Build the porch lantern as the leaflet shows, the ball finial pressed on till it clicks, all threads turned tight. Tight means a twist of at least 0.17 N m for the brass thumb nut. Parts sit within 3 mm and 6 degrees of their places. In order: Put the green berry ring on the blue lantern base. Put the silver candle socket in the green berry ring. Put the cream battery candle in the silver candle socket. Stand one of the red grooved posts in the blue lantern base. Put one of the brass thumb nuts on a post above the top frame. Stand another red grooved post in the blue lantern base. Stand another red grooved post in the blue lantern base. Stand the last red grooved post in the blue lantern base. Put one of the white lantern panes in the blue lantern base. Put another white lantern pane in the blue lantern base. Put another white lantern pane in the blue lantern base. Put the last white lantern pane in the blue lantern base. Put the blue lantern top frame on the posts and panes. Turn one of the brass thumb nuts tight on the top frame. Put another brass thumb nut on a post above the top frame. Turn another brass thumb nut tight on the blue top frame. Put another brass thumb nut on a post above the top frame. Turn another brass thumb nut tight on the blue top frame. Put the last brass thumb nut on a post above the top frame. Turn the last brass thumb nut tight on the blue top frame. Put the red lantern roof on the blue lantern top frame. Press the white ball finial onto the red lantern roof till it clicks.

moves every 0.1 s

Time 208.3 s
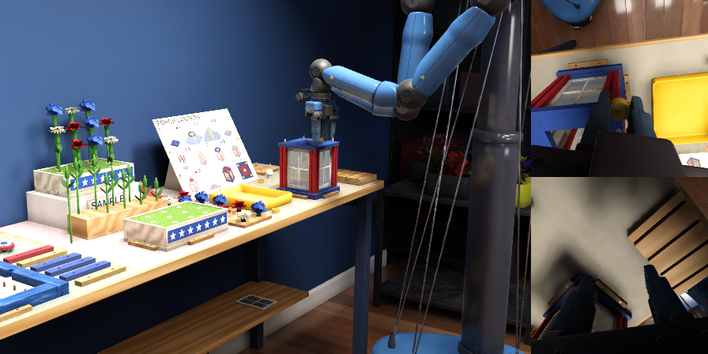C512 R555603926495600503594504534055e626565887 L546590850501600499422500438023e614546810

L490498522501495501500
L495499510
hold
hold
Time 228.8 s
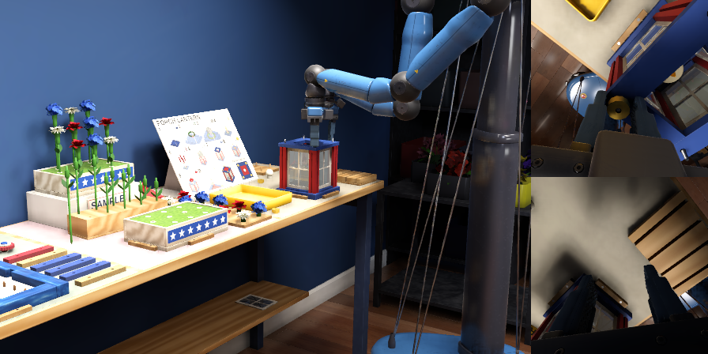C512 R555603926495600503594504534055e626565887 L543596856500600500497500600030e611542814

L500500500500443500500
L500499500500443500500
L500499499500443500500
L500499499500443501500
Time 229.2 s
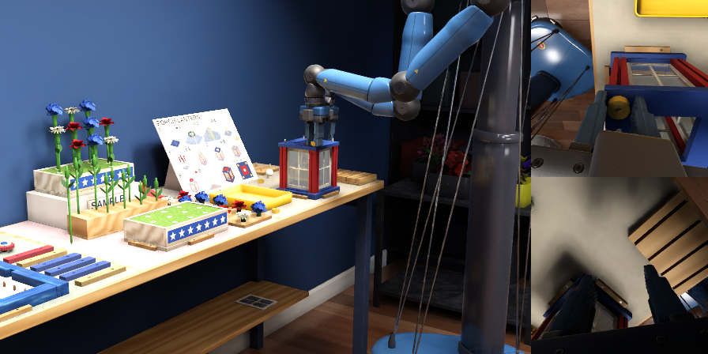C512 R555603926495600503594504534055e626565887 L543595856500600500422501562030e610542814

L501500500500443501500
L501500501500443500500
L500500500500443500500
L500500500500443500500
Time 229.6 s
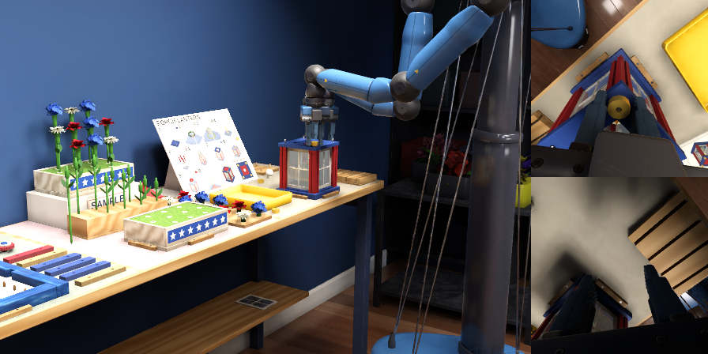C512 R555603926495600503594504534055e626565887 L543595856500600500402500480030e611542814

L500500500500443500500
L500500500500456500500
L500499500500479500500
hold
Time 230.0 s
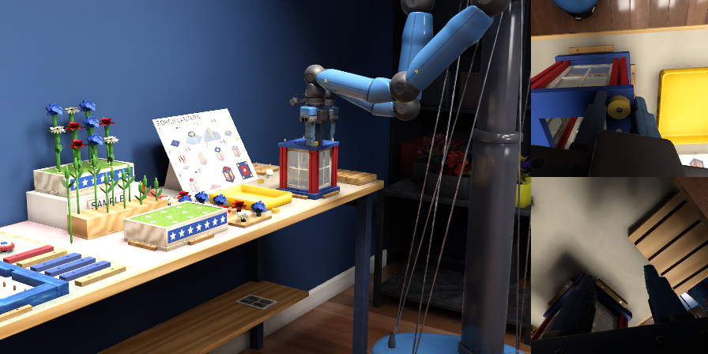C512 R555603926495600503594504534055e626565887 L543595856501600500425500434030e610542814

hold
L500500500500500500500
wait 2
L500500500500500501469
hold
L501500499500500500500
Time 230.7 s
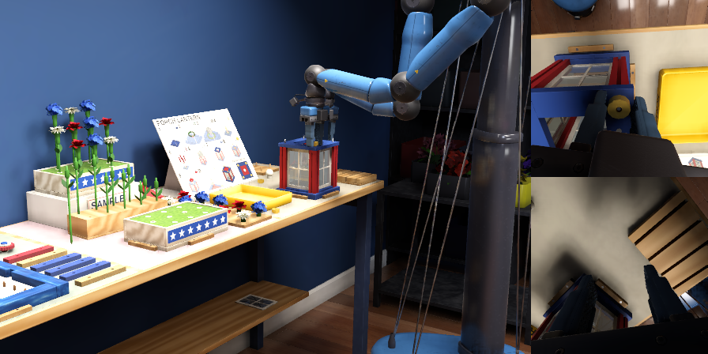C512 R554603926495600503594504534055e626565887 L543596856500600500425500434030e611542814

hold
hold
hold
L500500500500513500500
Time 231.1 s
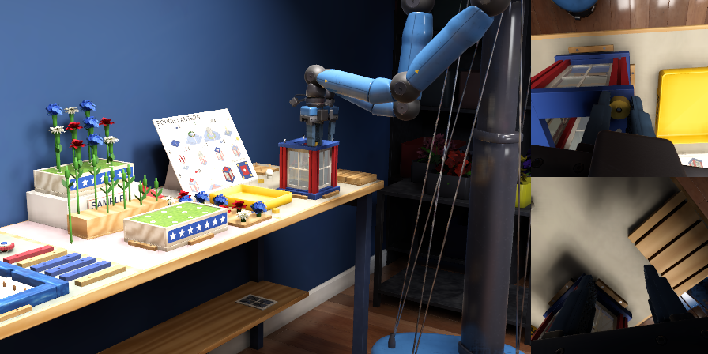C512 R555603926495600503594504534055e626565887 L543595856500600500425500434022e611542814

L500500500500536500500
L500500500500552500500
L500500500500557500500
L500500500500557500500
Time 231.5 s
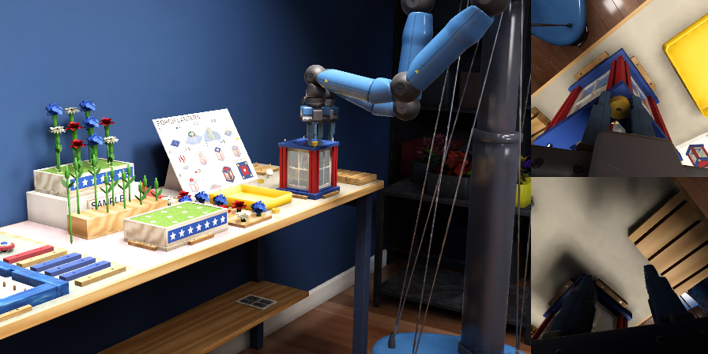C512 R555603926495600503594504534055e626565887 L543596856500600500400500497022e611542814

L500500500500557500500
L500500500500557500500
L500500500500557500500
L500500500500557500500
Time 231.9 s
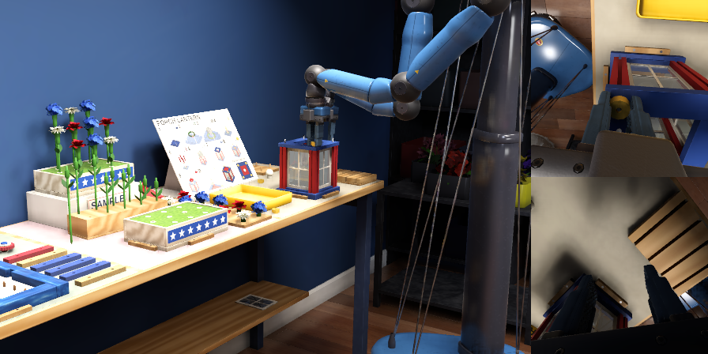C512 R555603926495600503594504534055e626565887 L543596856500600500433500575022e611542814

L500500500500557500500
L500500500500557500500
L500500500500557500500
L500500500500558500500
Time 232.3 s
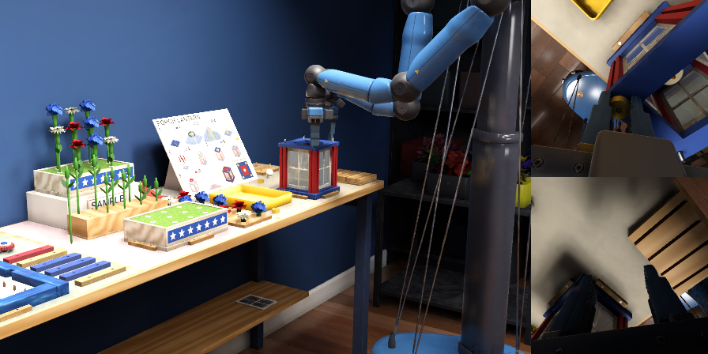C512 R555603926495600503594504534055e626565887 L543596856500600500514500599022e611542814

L500500500500558500500
L500500500500557500500
L500500500500557500500
L500500500500557500500
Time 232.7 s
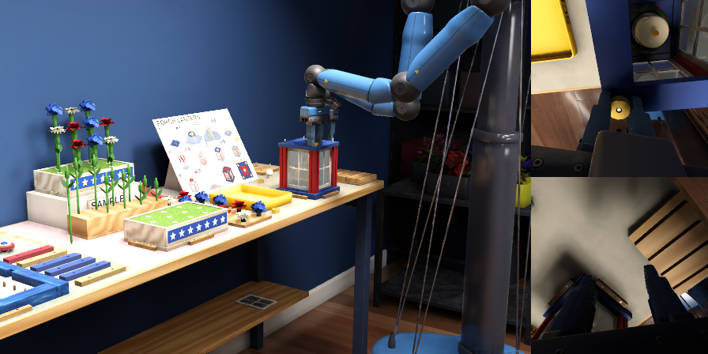C512 R555603926495600503594504534055e626565887 L543596856500600500585500553022e611542814

L500500500500557500500
L500500500500557500500
L500500500500557500500
L500500500500557500500
